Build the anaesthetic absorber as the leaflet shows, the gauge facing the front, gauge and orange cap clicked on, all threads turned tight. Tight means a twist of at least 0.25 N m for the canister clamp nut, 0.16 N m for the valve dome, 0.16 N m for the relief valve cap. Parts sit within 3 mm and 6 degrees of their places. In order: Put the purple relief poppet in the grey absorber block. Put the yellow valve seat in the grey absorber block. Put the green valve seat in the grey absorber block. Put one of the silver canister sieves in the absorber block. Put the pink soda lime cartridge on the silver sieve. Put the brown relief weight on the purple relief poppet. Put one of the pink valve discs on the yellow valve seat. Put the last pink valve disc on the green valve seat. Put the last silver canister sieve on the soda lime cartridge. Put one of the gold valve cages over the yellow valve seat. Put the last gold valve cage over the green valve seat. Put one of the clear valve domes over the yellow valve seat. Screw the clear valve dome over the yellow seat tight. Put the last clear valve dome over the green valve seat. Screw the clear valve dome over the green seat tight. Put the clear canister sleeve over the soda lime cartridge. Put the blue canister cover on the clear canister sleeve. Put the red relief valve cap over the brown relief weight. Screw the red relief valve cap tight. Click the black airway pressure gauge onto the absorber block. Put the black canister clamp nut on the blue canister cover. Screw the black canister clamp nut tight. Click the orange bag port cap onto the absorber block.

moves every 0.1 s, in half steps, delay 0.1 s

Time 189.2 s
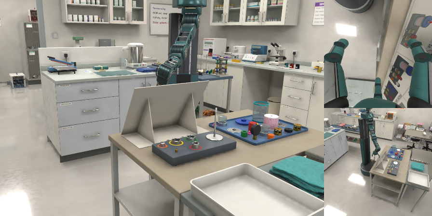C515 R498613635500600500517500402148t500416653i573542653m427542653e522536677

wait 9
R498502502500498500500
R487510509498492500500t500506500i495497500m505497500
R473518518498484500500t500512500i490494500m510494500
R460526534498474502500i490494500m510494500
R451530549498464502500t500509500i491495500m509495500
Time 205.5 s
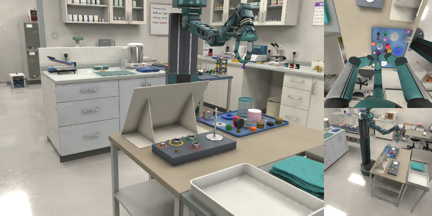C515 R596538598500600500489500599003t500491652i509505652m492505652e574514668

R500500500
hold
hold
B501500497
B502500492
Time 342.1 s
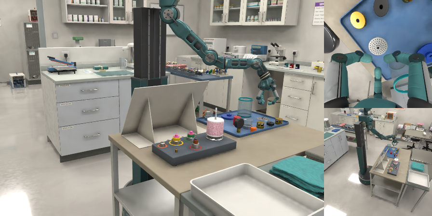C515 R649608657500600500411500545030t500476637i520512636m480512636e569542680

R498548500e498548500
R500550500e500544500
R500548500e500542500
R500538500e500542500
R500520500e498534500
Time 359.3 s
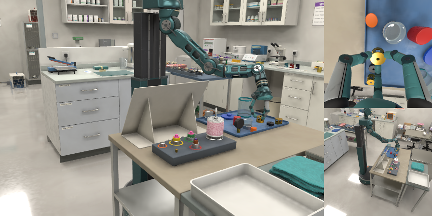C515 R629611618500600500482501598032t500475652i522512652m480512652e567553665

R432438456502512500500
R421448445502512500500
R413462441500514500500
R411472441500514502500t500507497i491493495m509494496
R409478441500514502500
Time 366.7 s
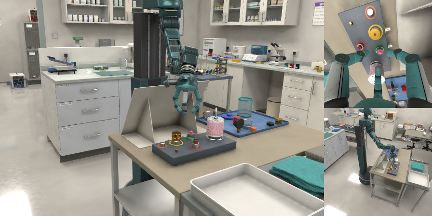C515 R522587546500600499521501598050t500466653i529517652m471517652e519550627

R597482562502476500500
R597488562502476500500
R597490562502476500500
R597490560502476500500
R595492560500476498500
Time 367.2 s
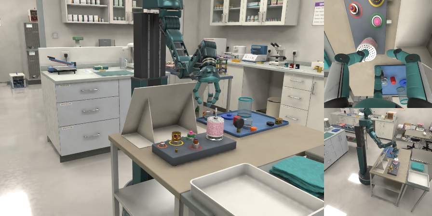C515 R550581564500600500497500600050t500466653i529517652m471517652e530556635

R595492562500476498500
R595490562502478500500
R597490562502478500500
R597490562500476500500
R597490562500476498500
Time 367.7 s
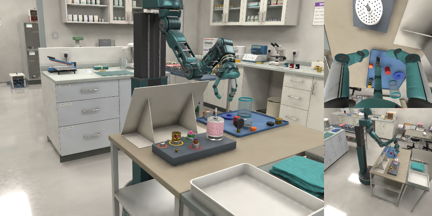C515 R575578580500600500476500597050t500466653i529517652m471517652e542558643

R597490560500476498500
R595490560502476500500
R595490562500476500500
R597490562500476498500
R597492562500478498500
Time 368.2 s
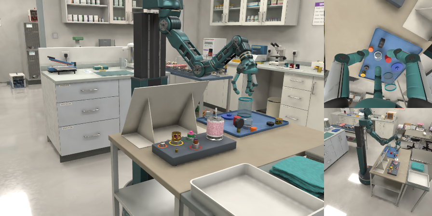C515 R601576597499600500455500589050t500466653i529517652m471517652e555555650

R595490562500478500500
R595490562500476500500
R597490560500476498500
R595490560502476498500
R595490562500476500500
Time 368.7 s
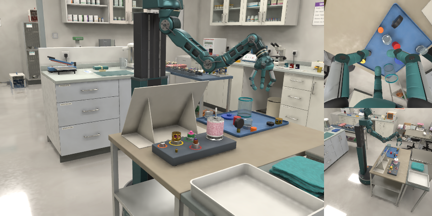C515 R627573613500600500436500577050t500466653i529517652m471517652e567548658

R595490562500476500500
R595492562500476498500
R591496557500478498500
R579502551500480498500
R566506542500484498500
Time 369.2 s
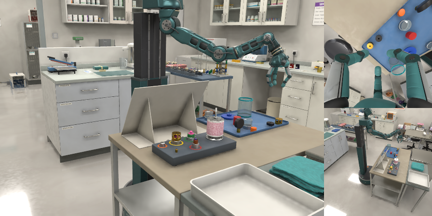C515 R652572629499600500421499561050t500466653i529517652m471517652e581534664

R546512529500490498500
R527514518500494498500
R512510507
hold
hold
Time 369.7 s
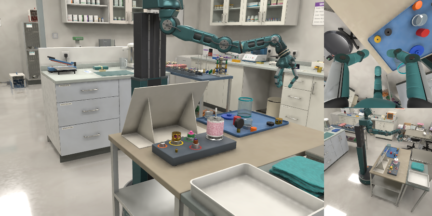C515 R663574637499600500416499554050t500466653i529517652m471517652e586523668

hold
hold
hold
R500504500
R500514500e500514500
R498526500e500528500
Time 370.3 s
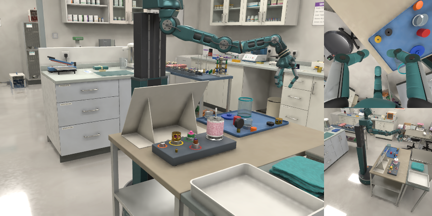C515 R663574637500600500416500554050t500466653i529517652m471517652e586523668

R498538500e500538500
R500546498e500540500
R500552500e500544500
R500544500e500542500
R500540500e500540500
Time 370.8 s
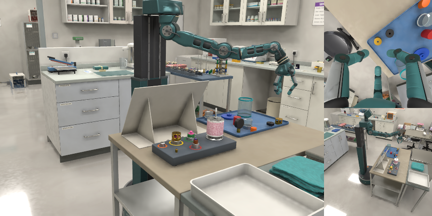C515 R663585636500600500416500554050t500466653i529517652m471517652e586532668

R500540500e500540500
R500538500e500540500
R500540500e500542500
R500540500e500542500
R500542500e500542500
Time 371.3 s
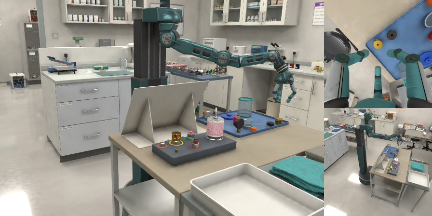C515 R663596637500600500416500554050t500466653i529517652m471517652e586543668

R500540500e500542500
R500542500e500544500
R500544500e500544500
R500544500e500544500
R500544500e500544500
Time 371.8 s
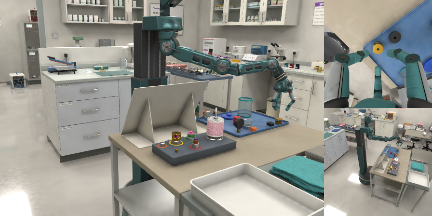C515 R663607637500600500416500554050t500466653i529517652m471517652e586555668

R500540500e500544500
R500530500e500540500
R500518500e500526500
hold
hold
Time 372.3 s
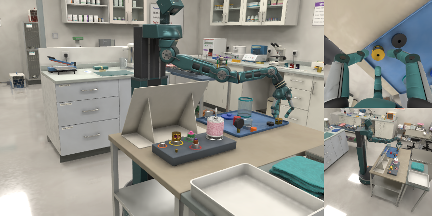C515 R663617637500600500416500554050t500466653i529517652m471517652e586565668

hold
hold
R500508500
R498514500
R498518500
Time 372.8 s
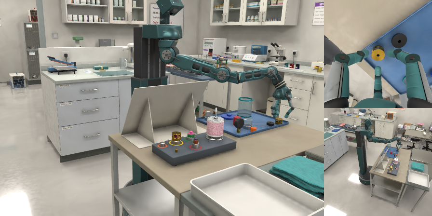C515 R663617637500600500416500554050t500466653i529517652m471517652e586565668

R500522500t500503500i498499501m502499501
R500518500t500509500i494496501m507496501
R500512500t500512500i490494500m510494500
R500506500t500506500i495497500m505497500
Rt500505498i493496497m507496497
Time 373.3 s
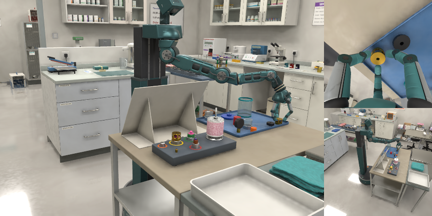C515 R663621637500600500416500554042t500472653i526515653m474515653e586566668

Rt500507497i490494496m510494496
Rt500509496i488493495m512493495
Ri489494495
Rm510494495
hold
